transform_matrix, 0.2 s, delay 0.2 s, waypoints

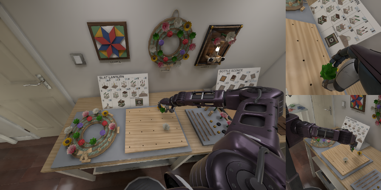R 444 -353 155, 0 0 -100, 96 26 0, 39, tips 13 14 104, 20 65 105, 5 65 105, -9 35 49, -18 34 44. Base. Head -26 44. Camera 123 -40 709, 65 -31 -70, -44 -90 0
matrix: -0.263 0.965 0.004 0.444 0.965 0.263 -0.002 -0.353 -0.003 0.003 -1.000 0.155; gripper: 0.039; thumb: 0.013 0.014 0.104; index: 0.020 0.065 0.105; middle: 0.005 0.065 0.105; ring: -0.009 0.035 0.049; little: -0.018 0.034 0.044
base: 0.000 0.000 0.000
head: -0.452 0.768

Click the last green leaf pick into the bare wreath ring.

matrix: -0.264 0.964 0.001 0.477 0.964 0.264 -0.001 -0.274 -0.001 0.001 -1.000 0.171; gripper: 0.024; thumb: 0.013 0.020 0.104; index: 0.020 0.061 0.105; middle: 0.005 0.062 0.104; little: -0.018 0.033 0.045
base: 0.000 -0.001 0.001
head: -0.440 0.767
